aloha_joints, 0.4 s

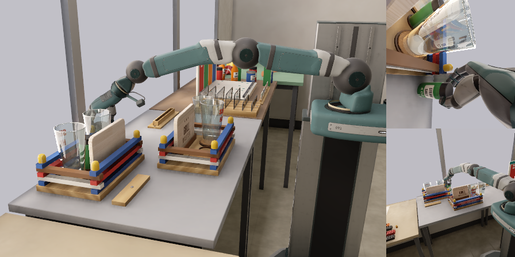R joints 79 73 34 28 -42, 208 -813 897, -35 -32 -88, 69 -73 0, 37, tips 15 20 125, 24 72 125, 7 72 126. Torso joints 608. Base. Camera 1338 -153 1312, -91 -26 -32, -28 96 1
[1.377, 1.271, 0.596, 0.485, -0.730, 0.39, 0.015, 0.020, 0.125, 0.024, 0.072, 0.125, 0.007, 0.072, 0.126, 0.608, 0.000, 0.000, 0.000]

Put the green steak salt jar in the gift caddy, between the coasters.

[1.376, 1.259, 0.611, 0.482, -0.729, 0.20, 0.017, 0.043, 0.119, 0.023, 0.064, 0.123, 0.006, 0.063, 0.122, 0.608, 0.000, 0.000, -0.001]
